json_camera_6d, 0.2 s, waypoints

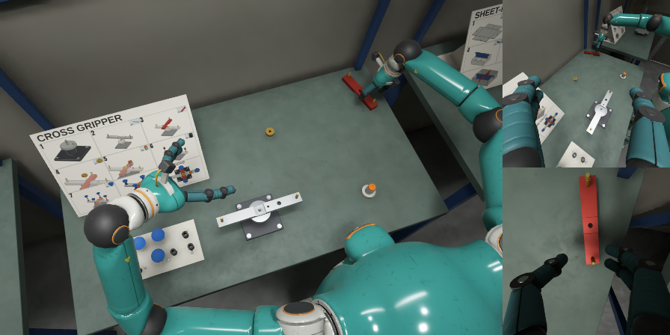R 412 -259 1256, -11 27 96, 85 -47 23, 55, tips 0 -36 146, 12 35 147, -12 35 146. L -103 2 772, 57 -40 72, 75 61 -25, 126, tips 0 75 145, 12 -74 147, -12 -74 147. Base. Camera 1108, 1 -41 -91
{"right": {"position": [0.412, -0.259, 1.256], "rotation": [-0.516, -0.838, 0.176, 0.850, -0.474, 0.231], "gripper": 0.055, "thumb": [0.000, -0.036, 0.146], "index": [0.012, 0.035, 0.147], "middle": [-0.012, 0.035, 0.146]}, "left": {"position": [-0.103, 0.002, 0.772], "rotation": [0.338, -0.681, -0.650, 0.749, 0.613, -0.252], "gripper": 0.126, "thumb": [0.000, 0.075, 0.145], "index": [0.012, -0.074, 0.147], "middle": [-0.012, -0.074, 0.147]}, "base": [0.000, 0.000, 0.000]}

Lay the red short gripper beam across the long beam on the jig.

{"right": {"position": [0.415, -0.261, 1.258], "rotation": [-0.524, -0.834, 0.171, 0.845, -0.484, 0.228], "gripper": 0.055, "thumb": [0.000, -0.037, 0.146], "index": [0.012, 0.036, 0.147], "middle": [-0.012, 0.036, 0.146]}, "left": {"position": [-0.103, 0.002, 0.773], "rotation": [0.340, -0.682, -0.648, 0.747, 0.615, -0.255], "gripper": 0.126, "thumb": [0.000, 0.075, 0.145], "index": [0.012, -0.074, 0.147], "middle": [-0.012, -0.074, 0.147]}, "base": [0.000, 0.000, 0.000]}
